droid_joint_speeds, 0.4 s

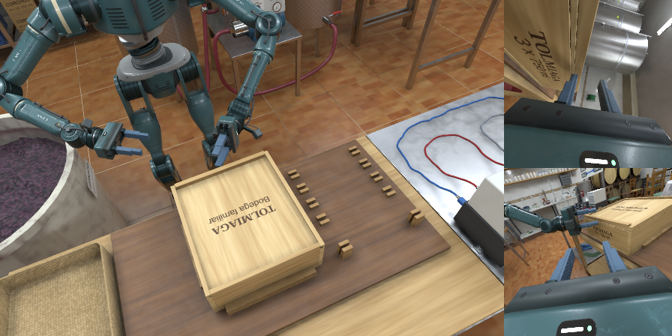R joints 30 58 -56 104 -20 19 -106, 485 -130 167, 50 85 -13, 86 -51 0, 53. L joints 62 34 -97 79 96 28 67, 632 62 152, 78 -62 0, 0 0 100, 39. Torso joints 463. Base. Camera 1290 -35 876, -61 18 -77, 39 92 -9

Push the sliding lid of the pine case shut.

[-0.27, 0.28, 0.26, 0.19, 0.16, 0.11, -0.09, 0.27, -0.03, 0.60, 0.00, 0.83, 0.32, 0.06, -0.48, 0.28, 0.002, 0.000, 0.000, 0.000]
